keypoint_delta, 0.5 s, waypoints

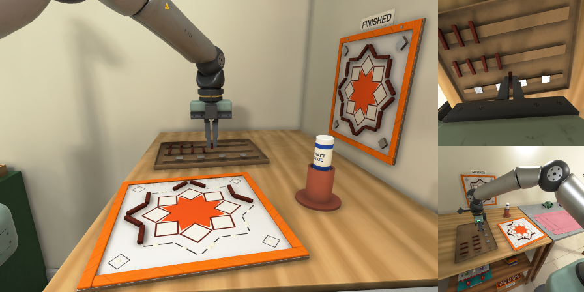R -22 197 684, 0 100 0, 100 0 4, 7. Base. Camera 1024, 0 29 96, 100 1 0

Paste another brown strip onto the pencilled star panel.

R473491348507501512492501487 B500500500
